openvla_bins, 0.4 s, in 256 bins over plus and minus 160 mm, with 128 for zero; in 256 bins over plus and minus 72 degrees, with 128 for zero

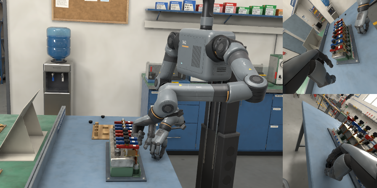R 91 320 1728, -5 97 23, -63 15 -76, 18, tips 17 30 123, 25 64 124, 6 64 124, -13 40 64. L 4 199 1345, -18 98 11, 66 21 -73, 13, tips 16 -26 123, 25 -67 125, 6 -43 74, -13 -40 67. Base. Camera 719, 5 -97 -23

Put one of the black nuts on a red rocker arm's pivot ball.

129 110 124 128 128 128 6 128 128 128 128 126 128 128 127 129 128 128 125 128 128 128 128 128 128 34 128 128 128 128 128 128 128 128 128 128 128 128 128 128 128
